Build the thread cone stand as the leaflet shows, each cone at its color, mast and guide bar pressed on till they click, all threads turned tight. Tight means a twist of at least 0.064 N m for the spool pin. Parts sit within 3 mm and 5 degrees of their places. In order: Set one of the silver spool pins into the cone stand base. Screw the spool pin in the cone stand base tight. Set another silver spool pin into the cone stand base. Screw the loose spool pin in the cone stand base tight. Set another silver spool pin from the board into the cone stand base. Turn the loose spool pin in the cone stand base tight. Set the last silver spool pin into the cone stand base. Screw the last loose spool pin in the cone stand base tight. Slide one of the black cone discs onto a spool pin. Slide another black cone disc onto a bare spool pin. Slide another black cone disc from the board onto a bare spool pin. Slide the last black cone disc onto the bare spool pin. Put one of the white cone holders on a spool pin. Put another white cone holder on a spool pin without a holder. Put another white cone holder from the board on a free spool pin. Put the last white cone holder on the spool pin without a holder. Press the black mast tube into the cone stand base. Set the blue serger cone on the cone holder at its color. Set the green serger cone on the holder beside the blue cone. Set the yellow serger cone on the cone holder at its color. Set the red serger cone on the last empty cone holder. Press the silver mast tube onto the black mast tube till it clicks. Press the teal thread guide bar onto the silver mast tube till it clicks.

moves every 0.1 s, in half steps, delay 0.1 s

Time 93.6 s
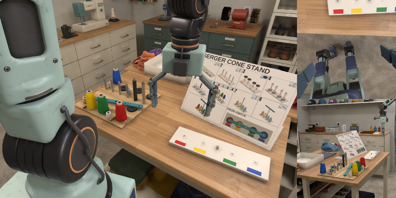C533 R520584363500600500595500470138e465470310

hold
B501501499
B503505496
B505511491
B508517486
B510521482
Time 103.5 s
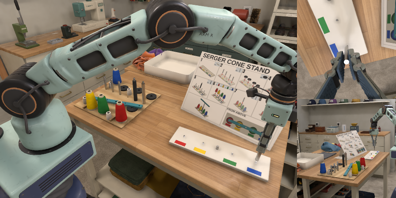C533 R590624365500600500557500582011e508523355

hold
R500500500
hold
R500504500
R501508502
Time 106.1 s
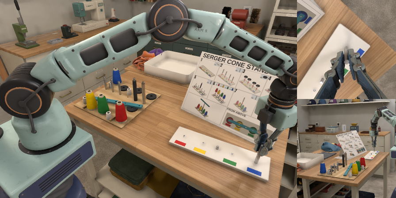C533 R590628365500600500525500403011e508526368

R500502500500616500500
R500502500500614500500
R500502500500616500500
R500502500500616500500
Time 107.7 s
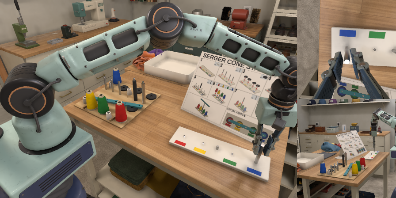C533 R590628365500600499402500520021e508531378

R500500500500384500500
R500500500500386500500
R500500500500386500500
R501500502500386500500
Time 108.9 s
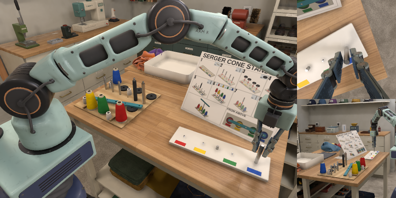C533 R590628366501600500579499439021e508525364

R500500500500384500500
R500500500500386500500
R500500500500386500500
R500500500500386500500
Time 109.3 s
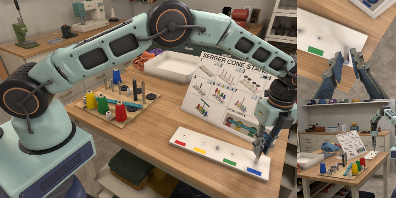C533 R590628365500600500599500510021e509525360

R500500500500394500486
R500500500500430500500
R499500498500480500500
R500502500500542500500
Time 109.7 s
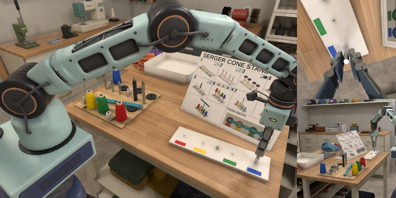C533 R590628365500600500560500580011e509525356

R500502500500594500500
R498502501500614500500
R500502500500618500500
R500502500500618500500
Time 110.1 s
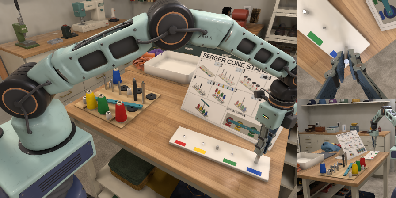C533 R590628365500600500593500537011e509525358

R501502502498616501500
R501502502498614501500
R501502502500616500500
R501502502500616500500
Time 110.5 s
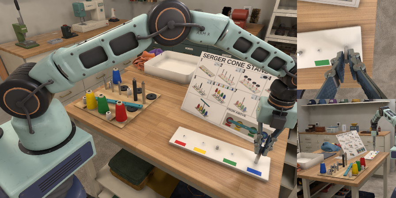C533 R590628365500600500588500453011e509525364

R501502502500616500500
R501502502500616500500
R501502502500616500500
R501502502500614500500e498510530
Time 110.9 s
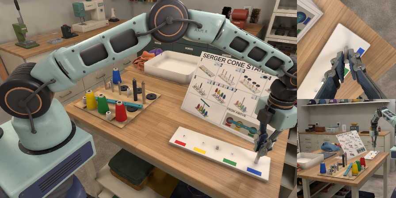C533 R590628365500600500522500402011e508526368

R501502502500616500500
R500502500497616500500
R500502500498616501500
R502502499500616500500
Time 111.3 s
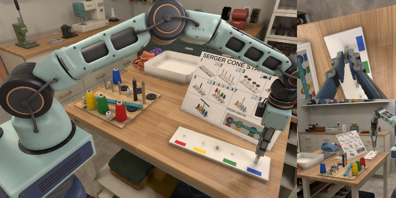C533 R590628365500600500440500420011e508528374

R500502500500616500500
R500502500499616498500
R500502500500616500500
R500502500500616500500
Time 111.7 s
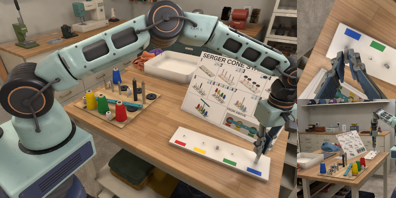C533 R590628365500600500400500494011e507530377

R500502500498608501500
R500502500498568501500
R500502500500524500500
hold
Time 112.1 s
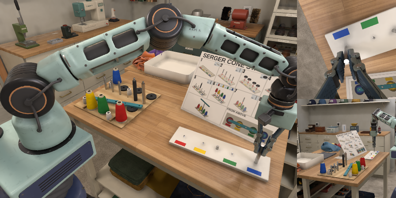C533 R590628365500600500421500561011e507533380

hold
R500502500500502500510
R499502498500496500500
R499502498500454500500
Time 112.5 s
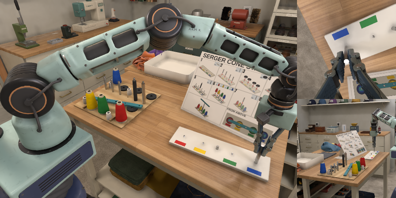C533 R590628365500600500422500562011e507532380

R502498499500410500500
R502498499500390500500e500492487
R500500500500384500500
R500500500500384500500
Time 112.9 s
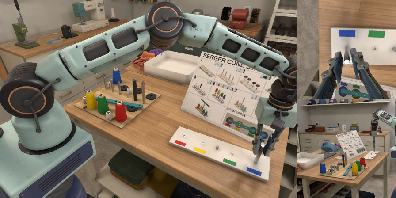C533 R590629365500600500401500513021e508531378

R500498500500384500500
R500500500500384500500
R500500500500386500500
R500500500500386500500
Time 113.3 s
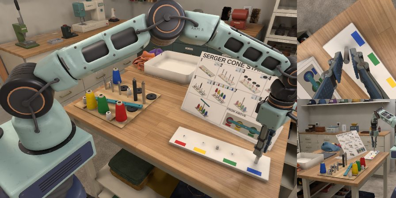C533 R590629365500600500426500433021e508529374

R500500500500386500500
R500500500500386500500
R500500500500384500500
R500500500500384500500
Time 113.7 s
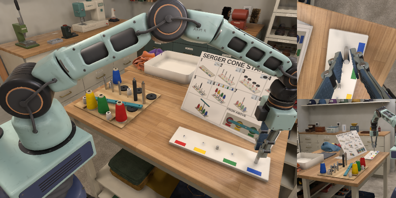C533 R590629365500600500502500400021e508527369

R500500500500384500500e500496484
R500500500500386500500
R498500501500386500500
R500500500500386500500
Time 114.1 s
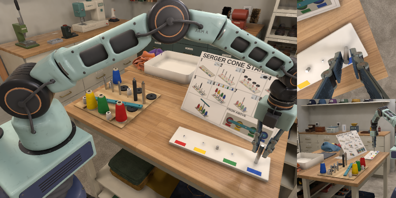C533 R590629365500600500577499437021e508526365

R502500499500386500500
R502500499500386500500
R500500500500384500500
R498500501500384500500
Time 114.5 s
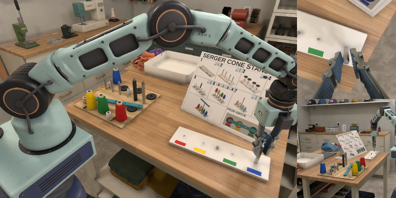C533 R591628365500600500600500506021e509525360

R500500500500392500486
R500500500500430500500
R500500500500480500500
R498500501500544500500
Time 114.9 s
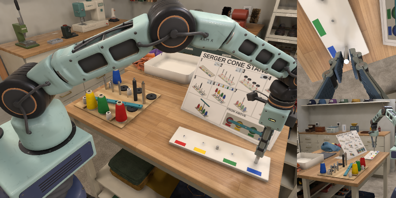C533 R590628365500600500565500576018e509525356

R498500501500594500500
R498500501500614500500
R498500501500616500500
R498500501500614500500
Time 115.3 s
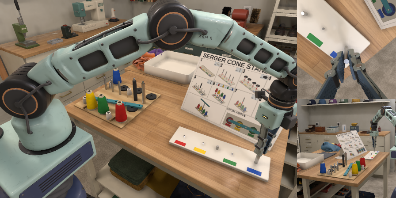C533 R590629365500600500594500533011e509525359

R501500502500616500500
R501500502500616500500
R501500502500614500500
R501500502500616500500
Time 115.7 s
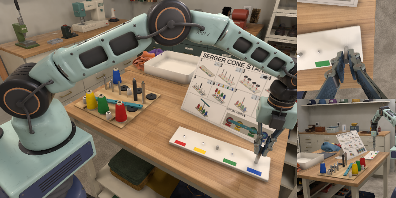C533 R590629365500600500587500450011e509525363

R501500502500616500500e498508530
R501500502500616500500
R501502502500616500500
R503502500500614500500
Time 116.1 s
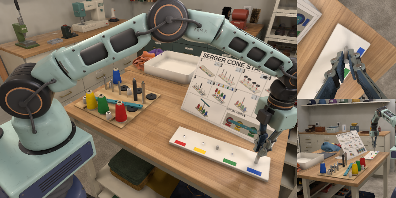C533 R590629365500600500518500402011e508527369

R503502500500616500500
R502502499500616500500
R502502499499616498500
R502502499499616498500
